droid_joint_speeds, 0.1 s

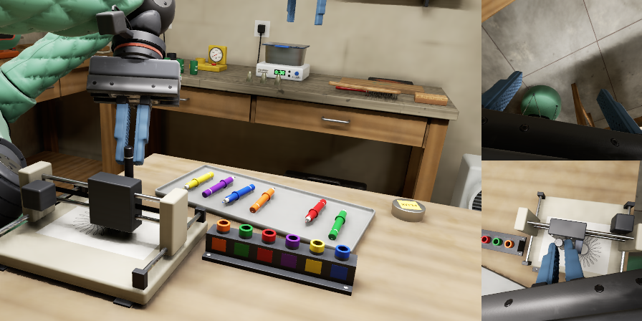R joints 46 143 -17 138 117 -111 132, 226 -560 113, -27 -48 -83, -88 48 0, 10. L joints 132 -7 -129 30 -34 108 -149, 900 -73 270, 0 0 -100, 0 -100 0, 110. Torso joints 270. Camera 59 -1056 297, 53 78 -34, 84 -54 7

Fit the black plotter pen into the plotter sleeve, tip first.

[-0.01, -0.01, -0.02, 0.03, -0.02, 0.03, 0.03, 1.00, 0.00, 0.00, 0.00, 0.00, 0.00, 0.00, 0.00, 0.00, 0.000]
